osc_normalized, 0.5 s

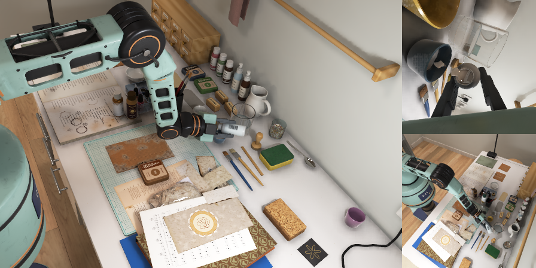R 780 13 60, 94 -25 -24, 33 47 82, 34. Camera 167 -633 883, 43 57 -70, 86 -50 12

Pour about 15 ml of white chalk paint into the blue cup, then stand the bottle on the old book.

[0.002, -0.001, -0.004, 0.000, 0.000, 0.001, 0.40]
